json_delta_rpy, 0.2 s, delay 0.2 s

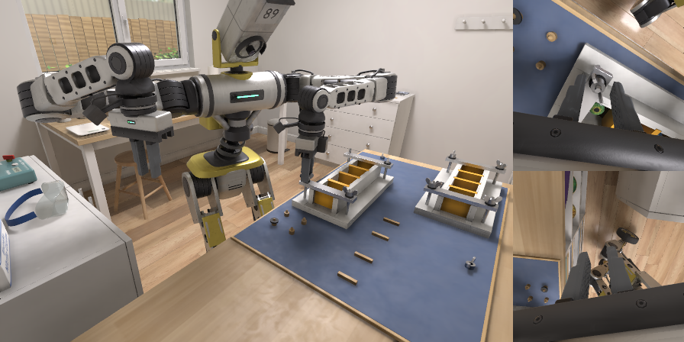R 330 -350 201, 0 0 -100, -78 -62 0, 22. L 352 55 102, 0 0 -100, -59 81 0, 32. Base. Camera 904 -432 452, -78 46 -42, 50 86 1

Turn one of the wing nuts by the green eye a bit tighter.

{"left": {"position": {"x": 0.8, "y": -0.5, "z": 10.9}}}
